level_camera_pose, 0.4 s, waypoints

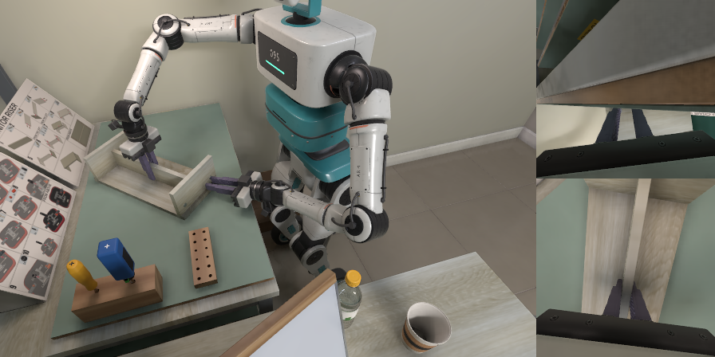R -436 724 795, 0 100 0, 46 0 89, 16. L -220 726 743, -90 17 39, -40 0 -92, 25. Base. Camera 1534, -3 69 72, 100 4 0
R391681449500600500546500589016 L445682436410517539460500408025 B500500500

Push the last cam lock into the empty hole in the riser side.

R391681449500600500547500588000 L450682432410517540459500409065
